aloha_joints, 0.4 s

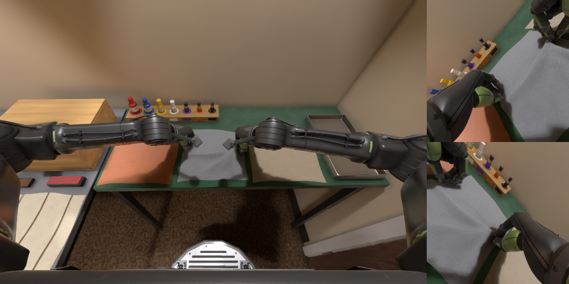R joints 70 42 -89 116 37 -68 68, 467 -101 26, -1 0 -100, 97 25 -1, 0, tips 13 45 123, 23 47 125, 6 55 125, -10 43 56, -22 41 51. L joints 76 42 -96 114 41 -63 67, 474 101 25, -3 1 -100, -95 30 3, 0, tips 17 -48 124, 24 -71 125, 7 -52 126, -10 -40 66, -21 -39 59. Torso joints 382. Base. Head 0 52. Camera 98 0 544, 62 0 -79, 0 -100 0
[1.335, 0.729, -1.683, 1.982, 0.722, -1.095, 1.175, 0.00, 0.017, -0.048, 0.124, 0.024, -0.071, 0.125, 0.007, -0.052, 0.126, -0.010, -0.040, 0.066, -0.021, -0.039, 0.059, 1.219, 0.736, -1.561, 2.025, 0.646, -1.193, 1.188, 0.00, 0.013, 0.045, 0.123, 0.023, 0.047, 0.125, 0.006, 0.055, 0.125, -0.010, 0.043, 0.056, -0.022, 0.041, 0.051, 0.382, 0.000, 0.000, 0.000, 0.001, 0.906]

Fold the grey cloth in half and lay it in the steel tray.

[1.358, 0.735, -1.667, 1.999, 0.756, -1.116, 1.163, 0.00, 0.017, -0.065, 0.115, 0.022, -0.062, 0.123, 0.006, -0.041, 0.119, -0.010, -0.040, 0.060, -0.020, -0.040, 0.055, 1.242, 0.740, -1.544, 2.039, 0.678, -1.213, 1.177, 0.00, 0.018, 0.064, 0.115, 0.020, 0.039, 0.121, 0.006, 0.048, 0.121, -0.010, 0.043, 0.056, -0.021, 0.041, 0.051, 0.382, 0.000, 0.000, 0.000, -0.001, 0.905]
